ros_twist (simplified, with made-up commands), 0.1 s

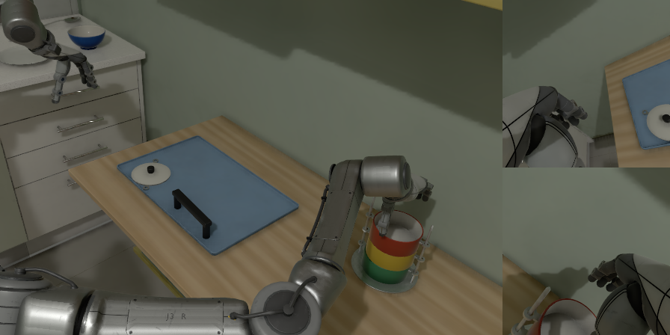R 745 -666 174, 21 -7 -98, 93 -30 22, 104, tips 8 -21 127, 25 121 130, 6 123 130, -11 123 125. L 666 195 271, 0 0 -100, -100 0 0, 104, tips 9 10 133, 25 -112 135, 6 -113 135, -11 -113 131. Base. Camera -154 -698 830, 75 34 -56, 45 -89 7

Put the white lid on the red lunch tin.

right_twist: {linear: {x: -0.002, y: 0.036, z: 0.099}, angular: {x: 0.01, y: 0.02, z: 0.09}}
right_gripper: {position: 0.104}
right_thumb: {thumb_x: 0.011, thumb_y: 0.036, thumb_z: 0.020}
right_index: {index_x: 0.000, index_y: -0.042, index_z: -0.002}
right_middle: {middle_x: 0.000, middle_y: -0.035, middle_z: 0.012}
right_ring: {ring_x: 0.000, ring_y: -0.042, ring_z: 0.022}
left_twist: {linear: {x: 0.000, y: 0.000, z: 0.000}, angular: {x: 0.00, y: 0.00, z: 0.00}}
left_gripper: {position: 0.104}
left_thumb: {thumb_x: 0.000, thumb_y: 0.000, thumb_z: 0.000}
left_index: {index_x: 0.000, index_y: 0.000, index_z: 0.000}
left_middle: {middle_x: 0.000, middle_y: 0.000, middle_z: 0.000}
left_ring: {ring_x: 0.000, ring_y: 0.000, ring_z: 0.000}
cmd_vel: {linear: {x: 0.000, y: 0.000}, angular: {z: 0.00}}
